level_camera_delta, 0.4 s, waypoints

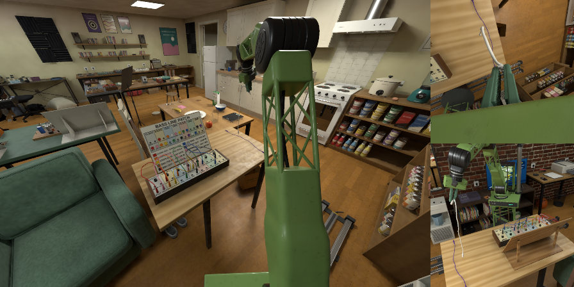R 226 259 981, 26 93 26, 73 -37 58, 9. Base. Head -2 35. Camera 1493, 0 57 82, 100 0 0

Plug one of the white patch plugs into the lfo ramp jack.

R556488397485504501492 B500500500 E499500
